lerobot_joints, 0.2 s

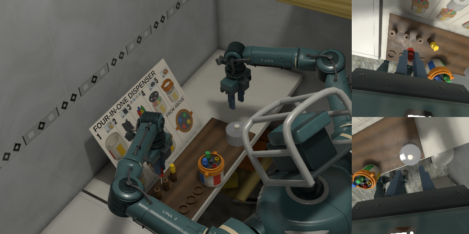R joints 115 39 -115 75 -69 87 23, 548 -270 190, -1 0 -100, 13 -99 0, 38. L joints 106 22 -106 79 106 -84 72, 527 97 151, 0 0 -100, 30 -95 0, 13. Torso joints 337. Base. Camera -467 706 1450, 60 -42 -68, -64 -76 -9
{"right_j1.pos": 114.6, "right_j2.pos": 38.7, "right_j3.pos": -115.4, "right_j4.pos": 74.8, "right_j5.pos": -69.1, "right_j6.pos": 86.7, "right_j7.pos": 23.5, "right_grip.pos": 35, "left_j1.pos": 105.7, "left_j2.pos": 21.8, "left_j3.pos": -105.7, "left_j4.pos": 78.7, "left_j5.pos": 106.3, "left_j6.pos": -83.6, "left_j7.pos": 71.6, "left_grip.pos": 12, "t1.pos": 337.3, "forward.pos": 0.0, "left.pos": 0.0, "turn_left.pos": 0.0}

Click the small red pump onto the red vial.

{"right_j1.pos": 114.6, "right_j2.pos": 38.8, "right_j3.pos": -115.4, "right_j4.pos": 74.9, "right_j5.pos": -69.2, "right_j6.pos": 86.7, "right_j7.pos": 23.5, "right_grip.pos": 35, "left_j1.pos": 108.2, "left_j2.pos": 15.9, "left_j3.pos": -103.8, "left_j4.pos": 79.4, "left_j5.pos": 108.6, "left_j6.pos": -85.5, "left_j7.pos": 82.3, "left_grip.pos": 8, "t1.pos": 337.9, "forward.pos": 0.0, "left.pos": 0.0, "turn_left.pos": 0.0}
